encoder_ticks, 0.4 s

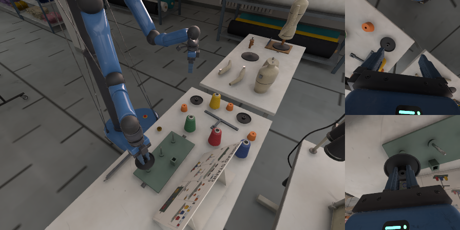R joints 57 21 77 4 -87 -22, 378 -650 126, 17 -12 -98, 58 81 0, 21. L joints -24 26 89 0 -115 24, 532 11 229, 0 0 -100, 0 100 0, 94. Torso joints 759. Base. Camera 585 -1036 884, -12 67 -74, 99 16 -1
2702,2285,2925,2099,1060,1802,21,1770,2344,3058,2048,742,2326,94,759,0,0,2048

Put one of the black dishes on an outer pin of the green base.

2700,2281,2890,2107,1109,1801,10,1770,2344,3057,2048,742,2326,94,759,0,0,2048
